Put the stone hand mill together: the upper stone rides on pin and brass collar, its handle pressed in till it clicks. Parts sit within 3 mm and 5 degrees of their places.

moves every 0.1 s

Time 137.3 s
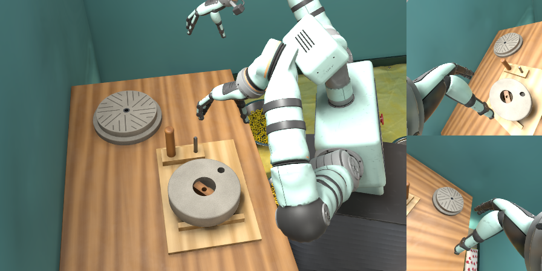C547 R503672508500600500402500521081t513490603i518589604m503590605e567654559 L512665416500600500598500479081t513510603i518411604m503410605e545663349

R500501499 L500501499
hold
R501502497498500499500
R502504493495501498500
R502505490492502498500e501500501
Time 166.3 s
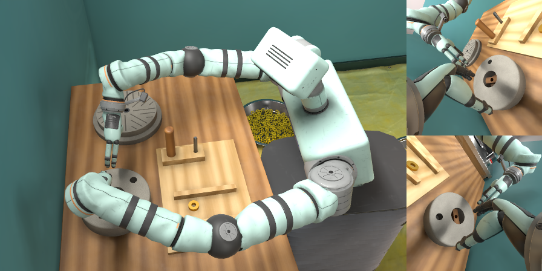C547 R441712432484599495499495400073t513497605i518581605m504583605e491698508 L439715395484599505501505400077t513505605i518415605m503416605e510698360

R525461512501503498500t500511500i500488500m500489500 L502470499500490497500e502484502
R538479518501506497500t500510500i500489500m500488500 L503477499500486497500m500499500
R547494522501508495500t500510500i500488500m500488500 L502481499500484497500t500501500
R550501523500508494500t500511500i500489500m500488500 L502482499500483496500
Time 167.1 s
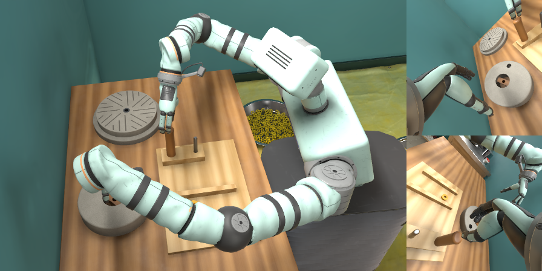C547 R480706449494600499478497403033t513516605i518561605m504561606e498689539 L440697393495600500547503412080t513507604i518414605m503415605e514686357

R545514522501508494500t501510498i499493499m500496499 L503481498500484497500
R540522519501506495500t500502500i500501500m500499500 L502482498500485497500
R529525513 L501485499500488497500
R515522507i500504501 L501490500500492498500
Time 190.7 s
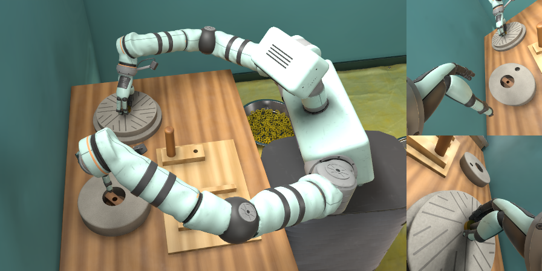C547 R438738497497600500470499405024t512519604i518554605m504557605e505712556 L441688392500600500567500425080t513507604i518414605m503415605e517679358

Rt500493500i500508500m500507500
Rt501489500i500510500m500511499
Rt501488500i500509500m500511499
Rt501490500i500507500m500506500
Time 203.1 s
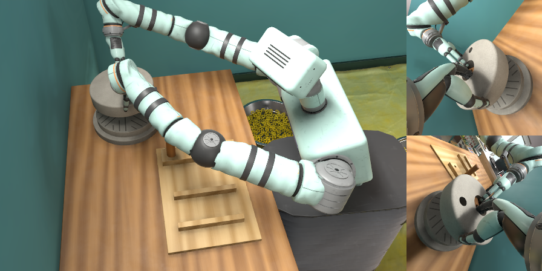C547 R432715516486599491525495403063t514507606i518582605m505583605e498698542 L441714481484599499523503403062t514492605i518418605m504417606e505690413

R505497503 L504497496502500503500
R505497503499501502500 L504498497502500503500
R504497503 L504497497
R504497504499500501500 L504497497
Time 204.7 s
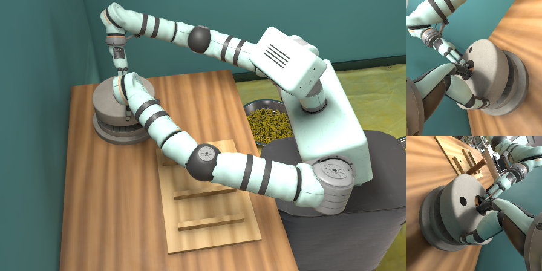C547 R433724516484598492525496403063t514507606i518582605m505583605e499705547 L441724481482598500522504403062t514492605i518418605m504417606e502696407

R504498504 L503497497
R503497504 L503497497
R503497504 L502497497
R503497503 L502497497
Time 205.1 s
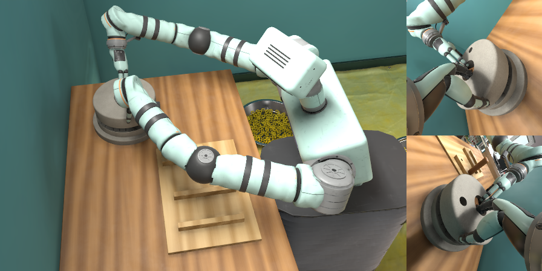C547 R433727516484598492525496403063t514507606i518582605m505583605e500707548 L441726481482598500522504403062t514492605i518418605m504417606e502697406

R503497504 L503497497
R503497504 L503496497
R504497504 L503497497
R504498504 L503497497e500496495
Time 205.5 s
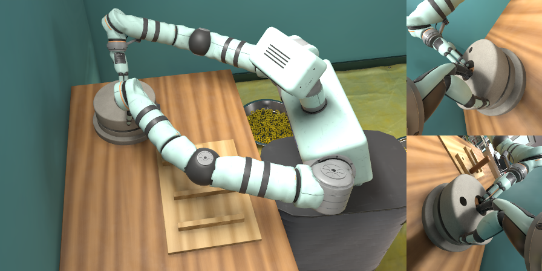C547 R433729516484598492525496403063t514507606i518582605m505583605e500708548 L441729481482598500522504403062t514492605i518418605m504417606e502699406

R503498504 L502497497e500496495
R503497504 L502496497
R503498504 L503497497
R503498504 L502498497
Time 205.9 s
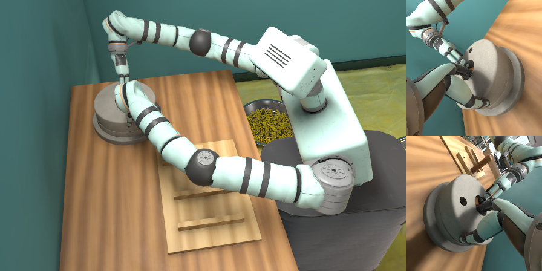C547 R433731516483598491525496403063t514507606i517582605m505583605e500710549 L441730481481598500522504403062t514492605i518418605m504417605e502698405

R502500504 L502499497
hold
L501499497
hold
hold
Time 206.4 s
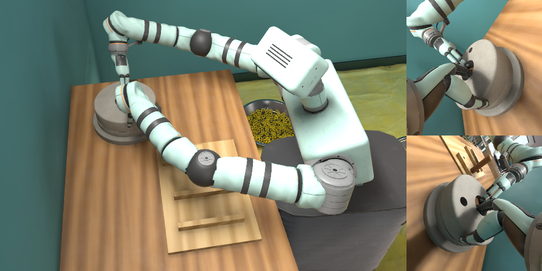C547 R433731516483598491525495403063t513507606i517582605m504583605e500710548 L442731481481598500523505403062t513492605i517418605m504417605e502699405

R502499500 L500499501
R503499497t502522497i500482501m500487500 L500499504t502476496i500522500m500514499
R503499497t500509500i500495501m500497500 L500499504t500491500i500506501m500504500
Rt500502500i500503500m500503500 Lt500498500i500497500m500497500
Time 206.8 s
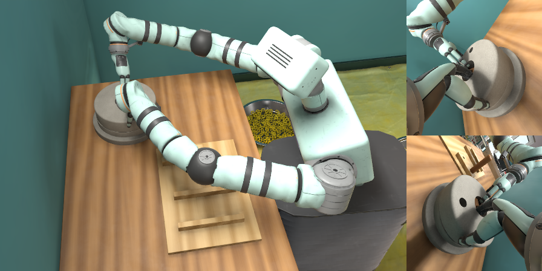C547 R434731515483598491524495403063t513504605i516579605m504580605e500710549 L441731482481598500523505403062t513495605i517421605m504419605e502699407

Rt500503501i500505500m500505500 Lt500498500i500495500m500496500
Rt500502501i500505500m500505500 Lt500498500i500496500m500496500
Rt500502501i500504500m500506500 L501499502t500499500i500496499m500496500
Rm500506500 Lt500503500i500493499m500495500
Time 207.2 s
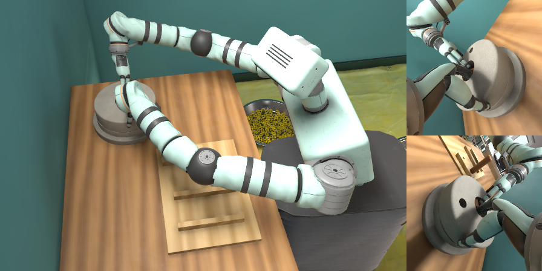C547 R434731515483598491525495403071t512501606i516585605m504583605e500710549 L441731482481598501523505403069t513497605i517416605m504415605e502699407

Rm501506500 Lt500512499i500494499
Rt501504501m500502500 Lt500513498
Rm500499500 Lt500508499i501500500m499499500
Rt501505501m500497500 Lt500501500i501502501
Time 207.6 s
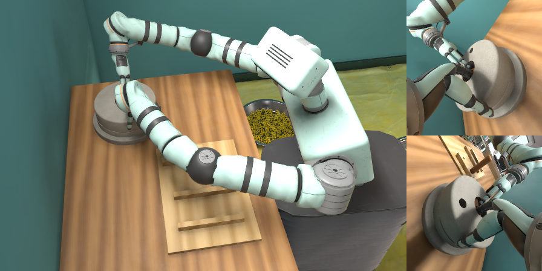C547 R434731514483598491525495403074t513500606i516586605m504588605e500710549 L441730482481598501522505403081t513509604i517410604m504411605e502699407

Lt500498501i500503501
Rt501506500 Lt500497501i500504501
Lm500502500
Rt501506500 Lm500503500
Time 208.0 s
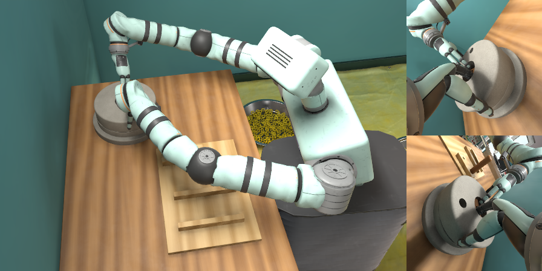C547 R434731515483598491525495403072t513501606i516586605m504586605e500710549 L441730482481598501522505403081t513507604i518414605m503411605e502699407

Rt501506501 Lm500504500
Lm500503500
R501498500t501507501 L501498501
R500490501 L501493500
R500481502t500507500 L502486498
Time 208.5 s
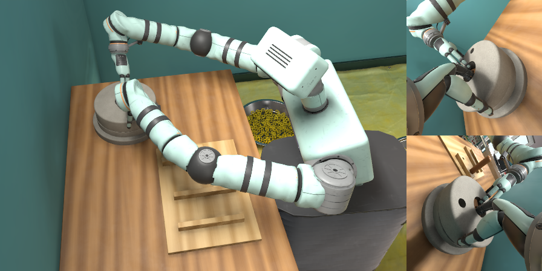C547 R434729515483598491525495403071t514502606i516586605m504586605e500709548 L441729482481598501522505403079t513506605i518415605m503415605e502698407

R500471502 L503478498
R501466500500501500500t499495499i501499500m499496500 L502474497499499500500t500501500i500499500
R506472494499505497500t499489498i501494500m499491500 L501473492499498500500
R510481487498509493500t499489499i501490500m499487501 L500473485500496500500
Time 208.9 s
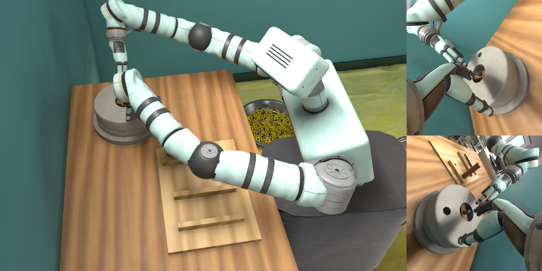C547 R434716514485598491522494403068t513502606i517583606m504582605e499702546 L442718479481598500524505403080t513507604i518414605m503415605e503693407

R512488482497511490500t500493499i501489499m500489500 L500480474501492499500
R513492480497512489500i501491499m500495500e505497508 L500488464501488498500m500499500
R514494479497513489500i500496500m500497500 L499493459501487497500
R514494479496514489500t500505501i500498501 L499494459501487497500e504491462
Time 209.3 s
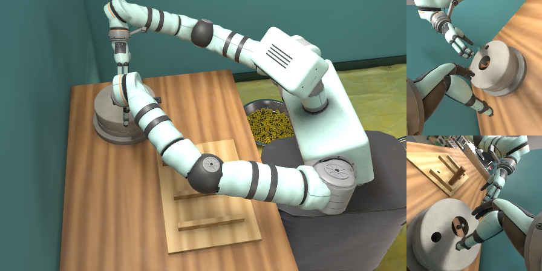C547 R439712506497599489505489401064t513495605i518572605m503572605e501701549 L441712467483598499537505407080t513507604i518414605m503415605e503689392

R514495479496514488500t500517501i500492500m500494499 L499494459501487497500e507490463
R515496478496513488500t500504500i500499500m500499500 L500494459501487497500
R515495478496513488500t500505499 L500493458501487498500
R515495479497513488500t500498499i500501500m500501500 L499494458500487498500
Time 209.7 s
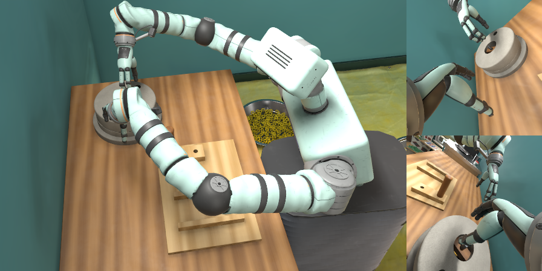C547 R447710494514598483479486403053t513503605i518569605m503569605e503701552 L441709446487599498557506418080t513507604i518414605m503414605e506686376

R515495479497513489500t500513500i500490499m500495499 L499494458500487497500
R515495479496514489500t500501500i500501500m500501500 L499494459501487497500
R514496479496514488500t500502499 L499494459501487498500
R514496479496513488500t500498499 L499494458501487498500
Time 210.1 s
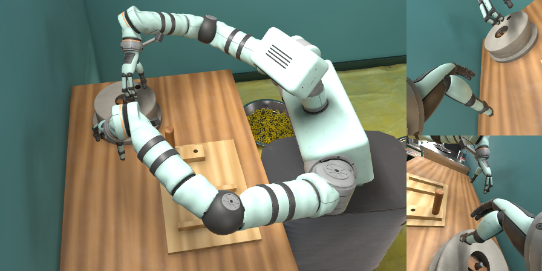C547 R453707484526593474456488411048t513508605i518568605m503569605e504700554 L440706427491600497572505431080t513507604i518414605m503414605e511684364

R514497480496513489500 L499494458501487497500
R514499482497513489500 L499494459500487497500
R513500483497513488500 L499494460500487498500e514492483
R512501484496513488500 L500494459501487498500
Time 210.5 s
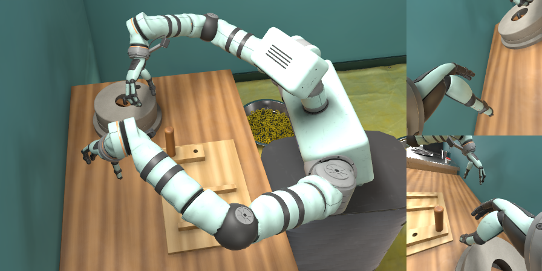C547 R459706475536586464438493422050t513508604i518570605m503571605e506699556 L439704408495600498585503447080t513507604i518414605m503414605e517682355

R513504485496513489500 L500493458501487498500
R513507484497512490500 L499494459500488498500
R516515479498507494500 L499494463500489498500
R519522476 L499495469501490498500
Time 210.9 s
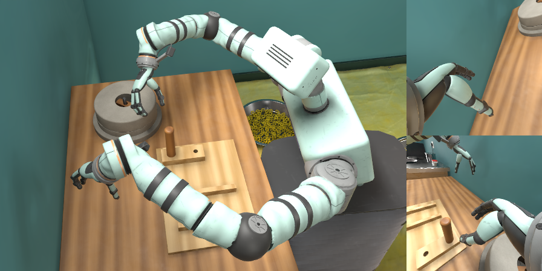C547 R465709466541579454425500434050t513508604i518570605m503571605e507699557 L439701390499600499593501464080t513507604i518414605m503414605e522680349

R515520482 L500496478500493499500
R509516492500500500500 L500498487500495500500
R505510498 L500499494
R502505500 L501499498
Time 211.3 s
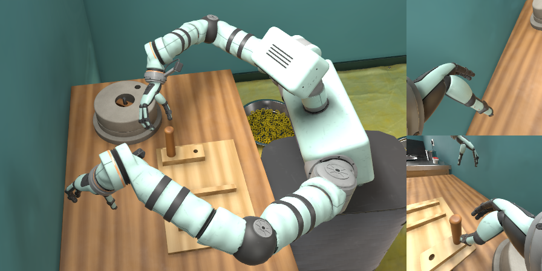C547 R470716460541579454425500434050t513508604i518570605m503571605e506702557 L439700382500600500596500471080t513507604i518414605m503414605e524680348

hold
hold
hold
R504506498t500502500i500499500m500498500
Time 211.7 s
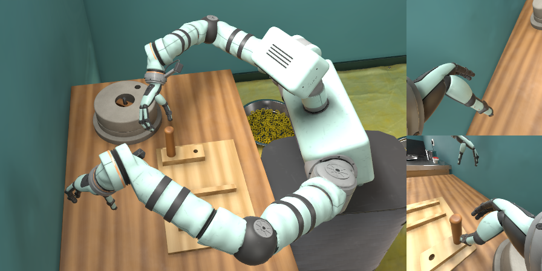C547 R470717460541579454425500434050t513508604i518570605m503571605e506702557 L439700382500600500596500471080t513507604i518414605m503414605e524680347

R507513494t500509500i500495500
R509516492t500503500i500498500
R510517491499500500500t500505500i500497500m500498500
R509517492t501514498i500491499m500494499
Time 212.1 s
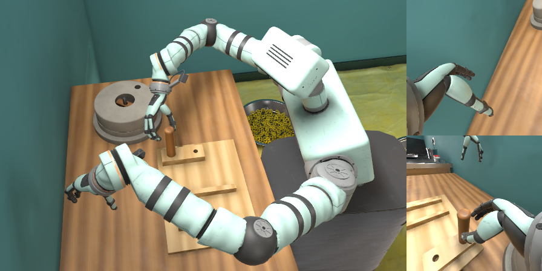C547 R474724456541579454425500434042t513513604i518567605m503568605e506705557 L439700382500600500596500471080t513507604i518414605m503414605e524680347

R508515493t500502500i500498500m500499500
R507512494t500497500m500499500
R506510496t499492501
R503506498i500502500e499498499
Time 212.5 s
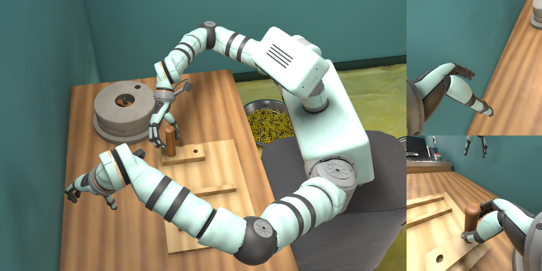C547 R476728454541579454425500434038t513515604i518565605m503566605e505708556 L439700382500600500596500471080t513507604i518414605m503414605e524680347

hold
hold
Rt500504500i500497500m500498500
Rt500506500i500495500m500495500
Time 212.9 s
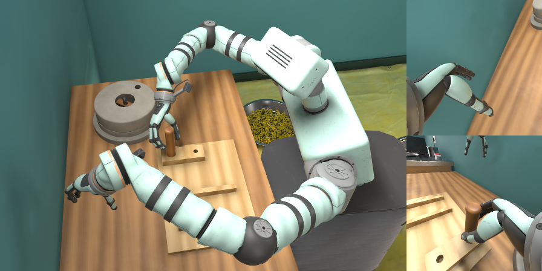C547 R476729453541579454425500434038t513514605i518565605m503565605e505707556 L439700382500600500596500471080t513507604i518414605m503414605e524680347

Ri500495500
Rt500505500i500495500m500495500
Rt500505500i500495500m500495500
Ri500495500m500495500
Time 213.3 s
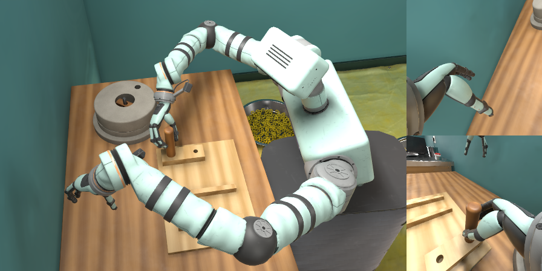C547 R476729453541579454425500434026t513520605i518558605m503559605e505707556 L439700382500600500596500471080t513507604i518414605m503414605e524680347

Rt500505500i500495500m500495500
Rt500500499i500495500m500495500
Rt500507498i500497499m500499499
Rt501517495i499491497m500497498
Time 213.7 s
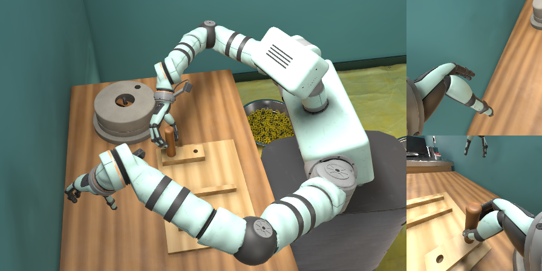C547 R476729453541579454425500434023t513520604i518555605m503557605e505707556 L439700382500600500596500471080t513507604i518414605m503414605e524680347

Rt503528491i499486495m500494497
Rt503527490i499485494m500492497
Ri499484494m501491497
Ri499483494m501490497
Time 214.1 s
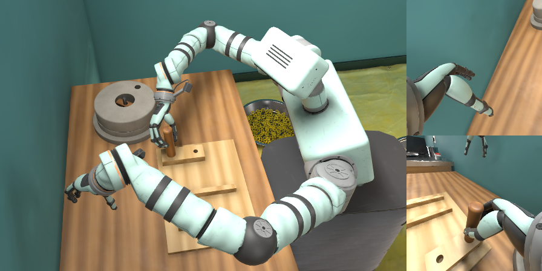C547 R476729453541579454425500434020t513523604i517555605m503557605e505707556 L439700382500600500596500471080t513507604i518414605m503414605e524680347

hold
Ri500483494
hold
R501499501
R501492501
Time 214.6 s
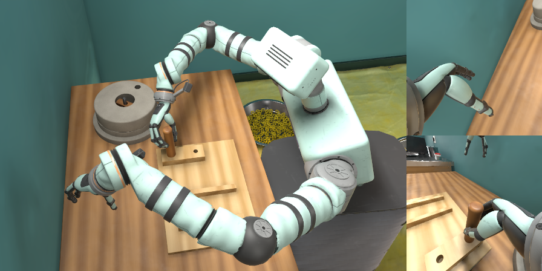C547 R476728453541579454425500434020t513524604i518555605m503558605e505707556 L439700382500600500596500471080t513507604i518414605m503414605e524680347

R501483501
R501474501
R500467502
R499460504
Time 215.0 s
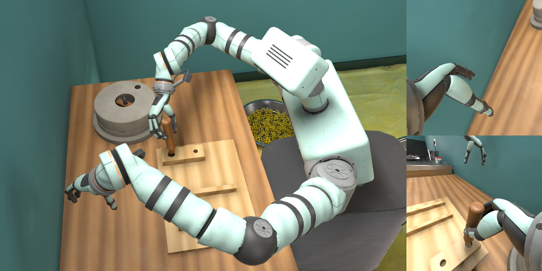C547 R476717453541579454425500434020t513524604i518555605m503558605e505701555 L439700382500600500596500471080t513507604i518414605m503414605e524680347

R497457509
R490466523500504500500
R484477536500508500500
R481488544500509499500
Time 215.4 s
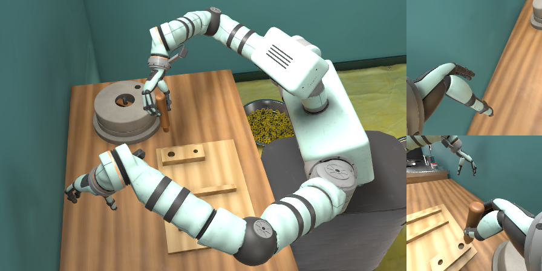C547 R471702462538579451421500438020t513524604i518555605m503558605e508694559 L439700382500600500596500471080t513507604i518414605m503414605e524680347

R479496546500509500500
R479500546500509500500
R479501546500509500500
R479501546500509500500
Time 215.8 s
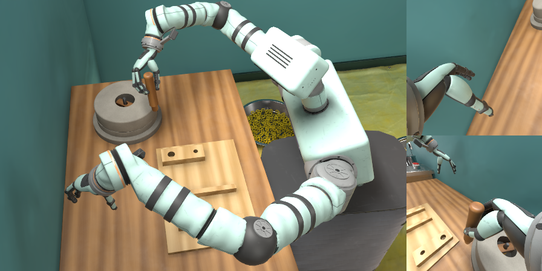C547 R462701482531578446413500450020t513524604i518555605m503558605e517694567 L439700382500600500596500471080t513507604i518414605m503414605e524680347

R479501546500509500500
R479502546501510500500
R480503545501510500500e513496509
R481505541500508500500
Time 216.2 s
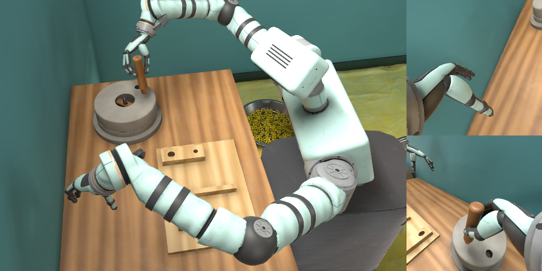C547 R452702502523578442407500463020t513524604i518555605m503558605e523694572 L439700382500600500596500471080t513507604i518414605m503414605e524680347

R484507535500505500500
R489508525
R493508516
R497505508
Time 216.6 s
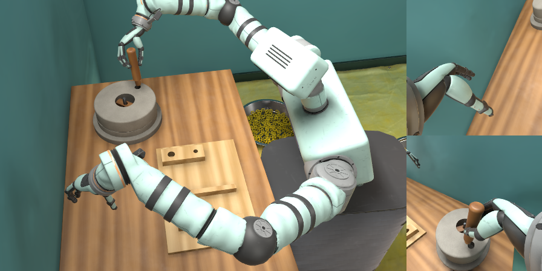C547 R446704513521578441406501467020t513524604i518555605m503558605e523695572 L439700382500600500596500471080t513507604i518414605m503414605e524680347

R499503504
hold
R501501501500501500500
hold
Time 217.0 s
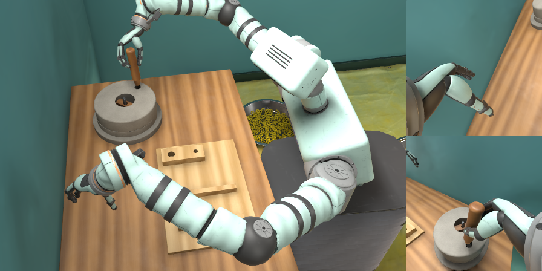C547 R446705514521578441405501468020t513524604i518555605m503558605e524695573 L439700382500600500596500471080t513507604i518414605m503414605e524680347

hold
Rt502524491m500489496
R501503501501500502500
R502504501502500503500
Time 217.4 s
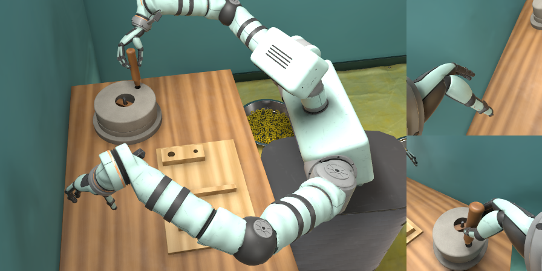C547 R446706514519579442405499468020t513524604i518555605m503557605e524695573 L439700382500600500596500471080t513507604i518414605m503414605e524680347

R502505500503500503500
R502505500503500503500
R502505501502500503500
R502505501502500502500
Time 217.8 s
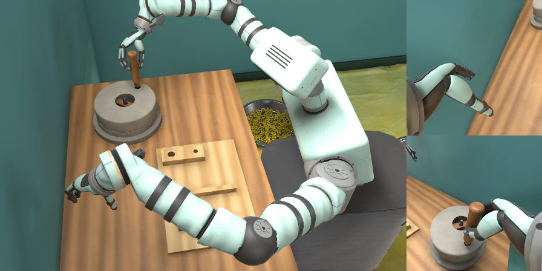C547 R446708514515582445405497468020t513524604i518555605m503557605e525695574 L439700382500600500596500471080t513507604i518414605m503414605e524680347

R502505501
R501506501501500501500
R501506501
R501506501
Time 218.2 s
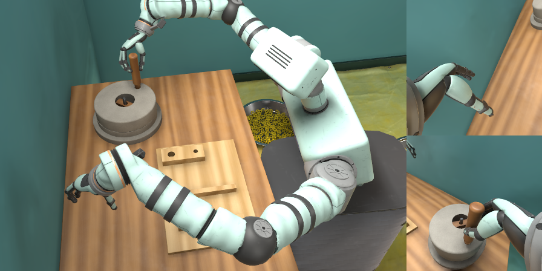C547 R446710514515583447405496468020t513524604i518555605m503557605e526695574 L439700382500600500596500471080t513507604i518414605m503414605e524680347

R501506501
R501506501
R500506501
R500506501
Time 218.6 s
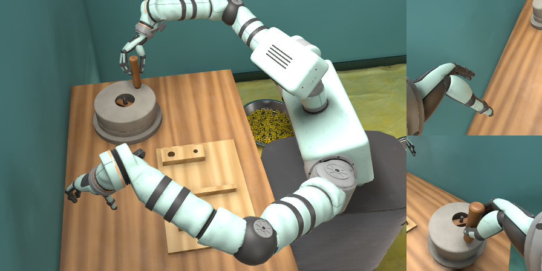C547 R446712514515583447405496468020t513524604i518555605m503557605e526696575 L439700382500600500596500471080t513507604i518414605m503414605e524680347

R501506501
R501506502
R501505502t501524491
R501505501
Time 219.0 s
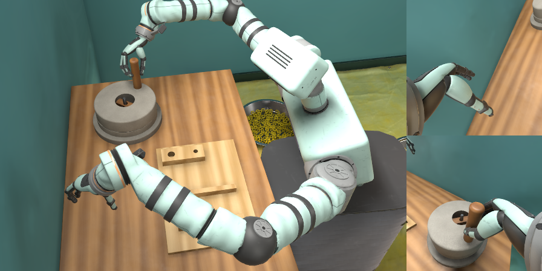C547 R446714514515583447405496468020t513524604i518555605m503557605e527697575 L439700382500600500596500471080t513507604i518414605m503414605e524680347

R501505501
R501506501
R500508501
R500509501
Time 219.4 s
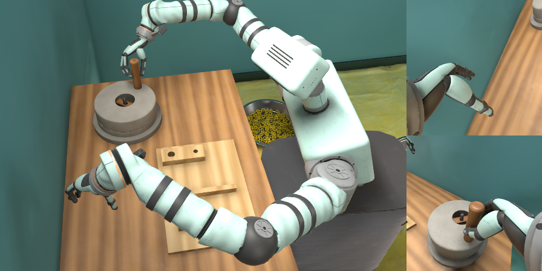C547 R447715514514583446405495468020t513524604i518555605m503557605e527697575 L439699382500600500596500471080t513507604i518414605m503414605e524680347

R500511501
R500512501
R500513501 L499501502
R500511503t498522492i499486495m501489496
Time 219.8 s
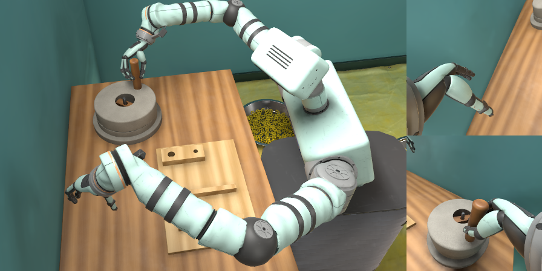C547 R447717513514583446405495468014t516527603i518551604m503557605e527698575 L439700382500600500596500471080t513507604i518414605m503414605e524680347

R500510504
R500509505t495520492i499488496m501486495
R499508506
Rt494517493i499490496
Rt499520491i499490495m500490497
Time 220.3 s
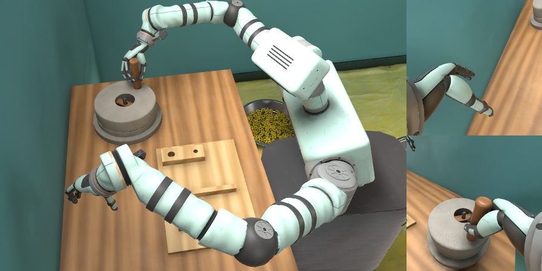C547 R447719513514583446406495468010t517530603i518548604m503557604e527698576 L439700382500600500596500471080t513507604i518414605m503414605e524680347

hold
hold
R499504507
R499502507
R499500506
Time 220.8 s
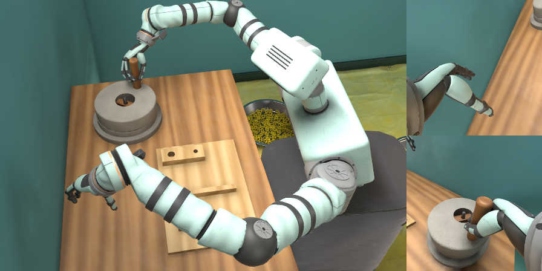C547 R447719513514583447406495467008t518532602i518548603m503557605e527698576 L439700382500600500596500471080t513507604i518414605m503414605e524680348

R500498505i499489496m501488497
R500496505
R500495505
R501495505t500519492i499489495m501486495
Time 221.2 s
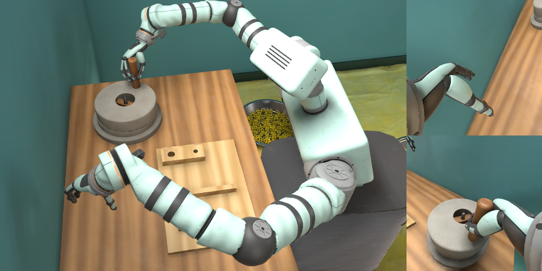C547 R446718513515583447406496468005t517534602i517546603m504557606e527698575 L438700382500600500596500471080t513507604i518414605m503414605e524680348

hold
Ri500490496m500485494
hold
hold
R502500502500500500500
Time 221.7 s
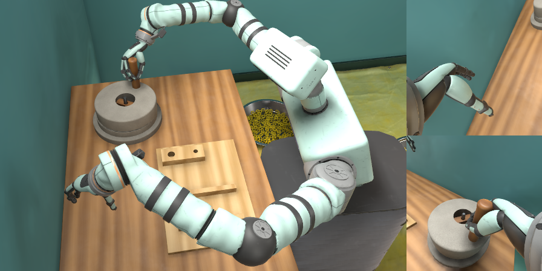C547 R446718513516583446406497467002t517535602i519544603m503557606e527698575 L439700382500600500596500471080t513507604i518414605m503414605e524680347

hold
hold
hold
R501500501500500500500
hold
